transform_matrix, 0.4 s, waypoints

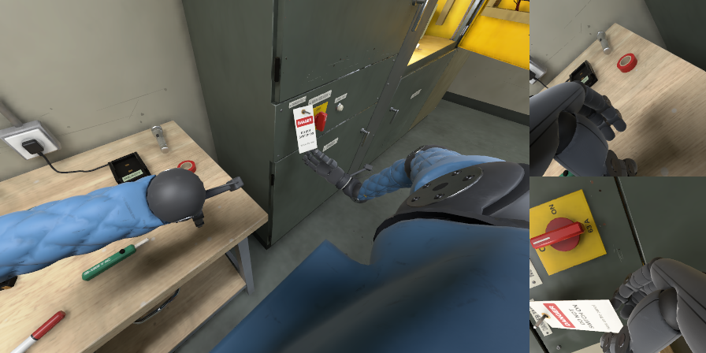R 424 -561 47, 52 46 72, 85 -23 -47, 27, tips 16 25 123, 26 69 125, 6 69 124, -15 69 121. L 417 -97 110, 0 0 -100, -100 5 0, 34, tips 17 -21 123, 26 -72 125, 6 -72 125, -15 -73 121. Camera 109 -55 515, 52 -45 -72, -65 -76 0
right matrix: 0.048 0.853 0.519 0.424 -0.857 -0.232 0.461 -0.561 0.514 -0.467 0.720 0.047; gripper: 0.027; thumb: 0.016 0.025 0.123; index: 0.026 0.069 0.125; middle: 0.006 0.069 0.124; ring: -0.015 0.069 0.121
left matrix: -0.053 -0.999 0.005 0.417 -0.999 0.053 0.001 -0.097 -0.001 -0.005 -1.000 0.110; gripper: 0.034; thumb: 0.017 -0.021 0.123; index: 0.026 -0.072 0.125; middle: 0.006 -0.072 0.125; ring: -0.015 -0.073 0.121

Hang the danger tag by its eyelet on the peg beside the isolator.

right matrix: 0.047 0.854 0.519 0.362 -0.857 -0.232 0.460 -0.560 0.513 -0.466 0.721 0.037; gripper: 0.050; thumb: 0.016 0.011 0.123; index: 0.027 0.082 0.125; middle: 0.006 0.082 0.124; ring: -0.016 0.082 0.121
left gripper: 0.035; ring: -0.015 -0.072 0.121
